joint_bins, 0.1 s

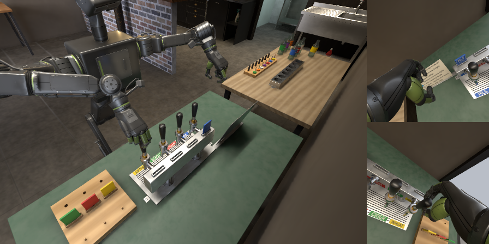R joints 124 42 -118 117 -107 65 -100, 490 -150 1068, 0 1 -100, 100 -1 0, 21, tips 15 31 123, 24 68 125, 6 67 124, -9 40 64, -21 39 58. L joints 98 64 -72 112 75 -87 48, 486 287 1140, 0 -1 -100, -100 -3 0, 17, tips 17 -24 106, 17 -70 108, 6 -43 74, -10 -40 66, -21 -40 59. Torso joints 438. Base. Camera 903 -373 1590, -49 54 -69, 72 70 3

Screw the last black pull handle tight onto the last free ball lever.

127 113 129 120 137 152 166 15 128 128 128 128 128 128 128 128 128 128 128 127 128 128 127 128 128 128 128 128 128 128 47 128 128 128 128 128 128 128 128 128 128 128 128 128 128 128 128 128 128 128
